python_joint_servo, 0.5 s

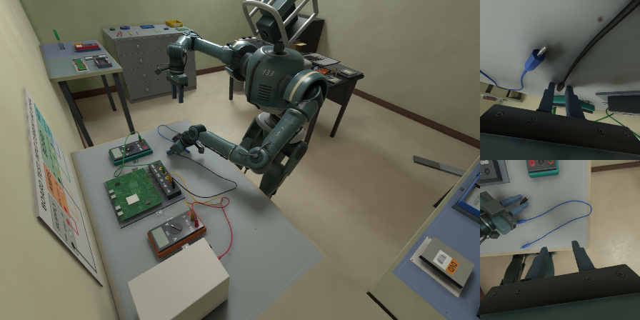R joints 105 67 -93 124 -84 91 -132, 385 -262 200, 10 2 -99, 16 -99 0, 46. L joints 55 11 -79 87 -143 49 27, 499 -128 16, 43 -57 -70, 80 60 0, 21. Torso joints 366. Base. Camera 742 715 709, -46 -59 -66, -82 57 6
right.servo_j([1.828, 1.166, -1.631, 2.160, -1.463, 1.594, -2.309])
right.gripper.move(0.046)
left.servo_j([0.959, 0.198, -1.382, 1.527, -2.495, 0.855, 0.463])
left.gripper.move(0.021)
torso.move(0.366)
base.move(0.000, 0.000, 0.000)

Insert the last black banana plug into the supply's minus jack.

right.servo_j([1.828, 1.166, -1.631, 2.158, -1.463, 1.594, -2.311])
left.servo_j([0.955, 0.197, -1.384, 1.521, -2.498, 0.849, 0.461])
left.gripper.move(0.000)
